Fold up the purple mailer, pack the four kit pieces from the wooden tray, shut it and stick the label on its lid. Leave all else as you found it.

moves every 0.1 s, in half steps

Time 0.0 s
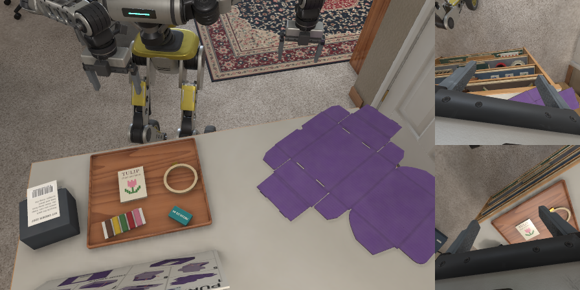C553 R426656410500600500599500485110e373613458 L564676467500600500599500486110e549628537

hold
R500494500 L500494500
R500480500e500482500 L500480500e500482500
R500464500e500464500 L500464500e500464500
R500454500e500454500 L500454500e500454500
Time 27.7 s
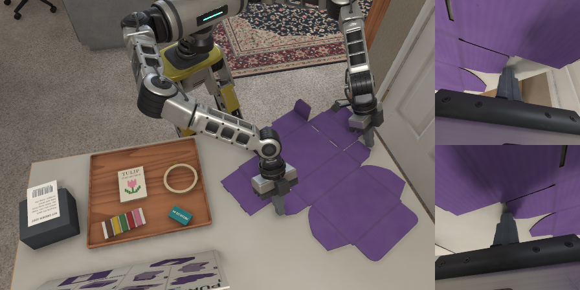C553 R538704338521588457589500545000e460634381 L615704395534588467571499571000e593634482

R506490505 L494490495498500501500
R509478506 L492478493
R512464509 L488466491
R517460512 L483460488
R521462517 L479460486
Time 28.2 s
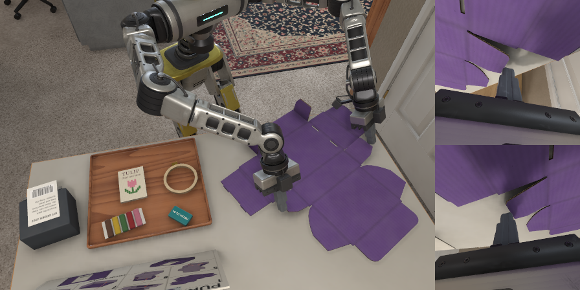C553 R539698339521588457589501546000e460631381 L615698394535588467570499571000e592631482

R523468517 L476468485
R518480514503498498500 L480480487
R494500495505496496500 L506500505496504505500
R469520476505494494500 L533522523496506508500
R469546476506496491500 L533546523496504508500
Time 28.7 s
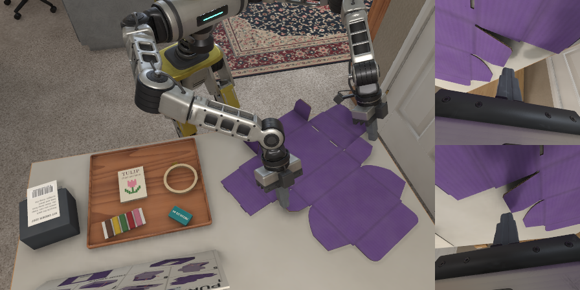C553 R538696338524588460588498547000e458631381 L615696395531588465572502570000e594630485

R487558492504496492500 L512556509495504506500
R505542506 L494542495
R516510511502500499500 L487510490e494498489
R520478513 L482478486498500501500
R517460512 L480460487
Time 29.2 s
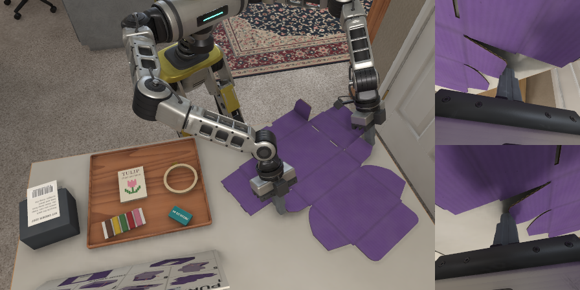C553 R539702339528588462587494548000e457634380 L615702395528588462572506569000e594633485

R523454517 L475456484
R530460523 L470460480
R535466526 L465468474
R537474529 L460474470
R541484531 L457484470
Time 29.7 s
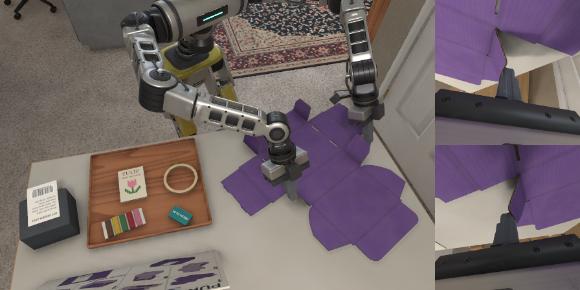C553 R546692344528588462587493549000e462630382 L607692389528588462573507569000e591628481

R544492532502498499500 L456492468
R548500534504496495500 L456502465496504505500
R548514534506494491500 L453514465494508509500
R544530532509492488500 L457530467491508512500
R538542527509492488500 L463542471491508512500
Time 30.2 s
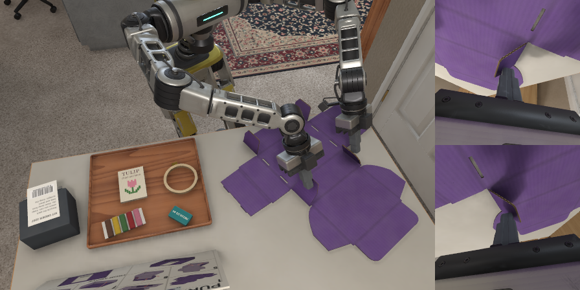C553 R558694353534588467584486552000e470633385 L595694380521588457575513565000e587631474

R529550521507494490500 L471550479491506512500
R521552514507494490500 L481552485493506510500
R510534507 L488534491
R502504503502498499500 L495504496
R500464503502500506500 L496464501506500501500
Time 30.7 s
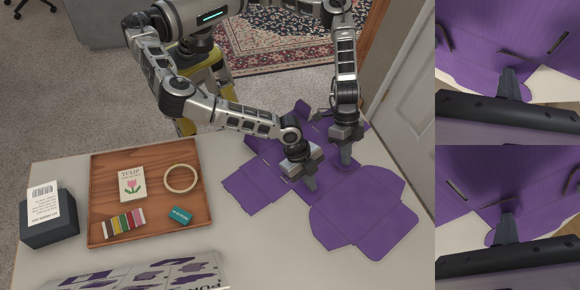C553 R563702356541587473581478554000e471639385 L591702377514587452576521561000e587637473

R492422506503502510500 L497422510510498500500
R466404511503502510500e478434494 L501406537510498500500
R435424520504502512500e451438485 L499424568512498499500
R411458525504504512500 L502458592513496500500e532450566
R398484527504504512500 L504484605513496500500
